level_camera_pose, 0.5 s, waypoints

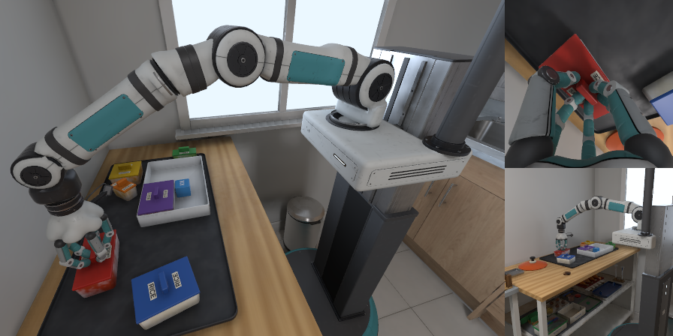R -381 478 349, -1 100 0, 38 0 -92, 39, tips 0 -36 147, 13 -4 148, 13 18 146, -15 19 147, -14 -4 148. Base. Camera 1428, 0 55 84, 100 -1 0
R405619337499600500538500408039t500500500i500500500m500500500r500500500l500500500 B500500500

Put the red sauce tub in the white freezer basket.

R405619337499600500538500408009t500516494i473504483m486488490r517487490l523501484
